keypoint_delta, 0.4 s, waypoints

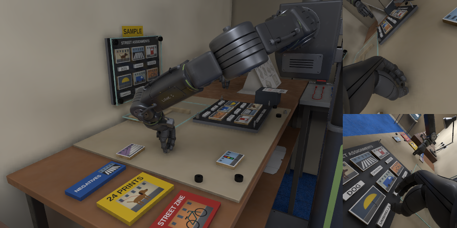R 266 271 1204, 0 100 0, -47 0 -88, 22, tips 12 22 104, 19 57 106, 5 57 105, -8 34 56, -18 33 50. L -21 369 737, 0 100 0, -48 0 -88, 11, tips 13 -26 105, 20 -49 105, 5 -50 106, -9 -34 56, -18 -33 50. Base. Camera 394, -1 32 95, 100 2 0

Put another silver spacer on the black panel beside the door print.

R500500500497500496502500504t500500500m500500499r500500500l500500499 L500491500505500510495500491t500492497i499503498m500506498r500500496l501500497 B500500500
